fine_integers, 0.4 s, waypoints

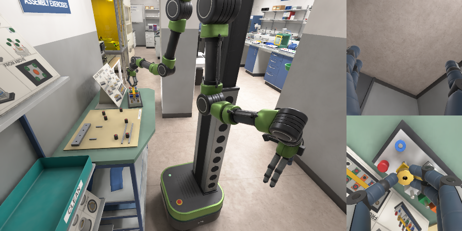R 367 -651 100, 1 0 -100, -70 71 0, 15, tips 0 -17 145, 12 15 146, -12 14 146. L -59 575 170, -4 6 -100, -95 -33 2, 126, tips 0 75 145, 12 -74 147, -12 -74 147. Base. Camera 447 871 649, -26 -82 -51, -96 29 2
36701,-65109,10034,-11953,29005,-49,1500,0,-1724,14463,1151,1533,14621,-1152,1439,14569,-5890,57526,17037,-25367,18106,1102,12610,0,7518,14543,1151,-7408,14653,-1152,-7408,14654,0,0,0

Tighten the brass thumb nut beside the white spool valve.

36630,-64962,10161,-21733,22710,-112,2303,0,-2138,14489,1152,1872,14642,-1151,1861,14577,-5934,57559,17011,-25364,18103,1089,12610,0,7519,14542,1152,-7410,14652,-1151,-7410,14652,7,-5,-1
